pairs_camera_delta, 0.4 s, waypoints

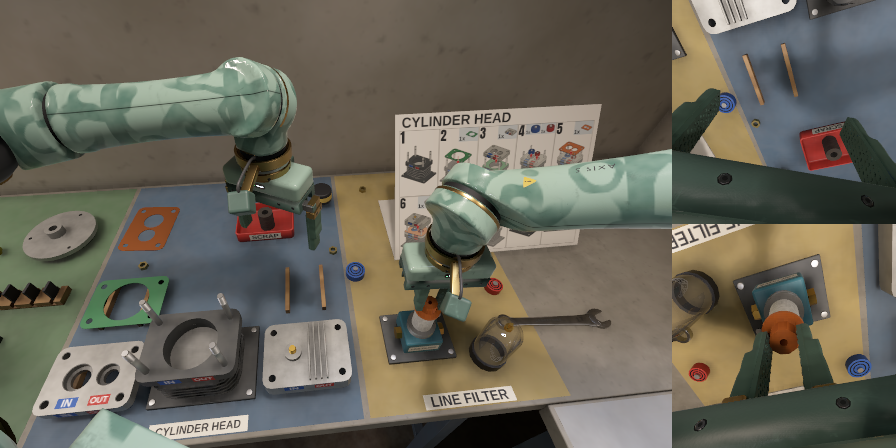R 146 120 514, 0 68 73, -100 4 -3, 24. L -89 8 513, 0 69 73, -92 -28 27, 110. Base. Head 19 47. Camera 584, 0 -68 -73

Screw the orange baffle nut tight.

R: position x=+0 y=+1 z=+0 rotation rx=+0.0 ry=+36.9 rz=+39.5 grip=-24 | L: position x=+0 y=+0 z=+0 | base forward=+0 left=+0 turn_left=+0.0 | head pan=-0.1 tilt=-0.1
